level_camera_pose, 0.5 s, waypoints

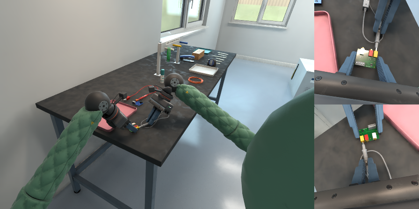R -8 492 673, -48 80 -36, -60 0 80, 8. L -90 497 635, 52 77 38, 59 0 -81, 49. Camera 514, 3 51 86, 100 -5 0
R498623418452580464440500580008 L478624409552577538559500419049

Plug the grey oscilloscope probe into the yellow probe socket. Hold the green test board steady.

R496623417451580464440500580000 L478624409552577538559500419039
